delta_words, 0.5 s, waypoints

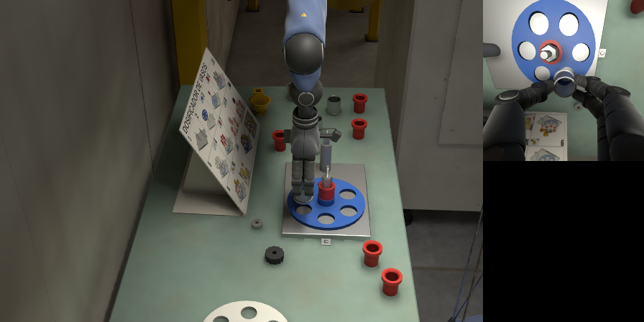R 121 1084 1352, 0 100 -1, -12 -1 -99, 30, tips 0 -27 175, 15 26 177, -15 26 177. Base. Camera 2009, -2 60 80, 100 3 0

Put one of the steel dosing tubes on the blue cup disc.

R right 7 down 14 away 58 tipaway 0 close 15t500523491i500480494m500480493 B501500500
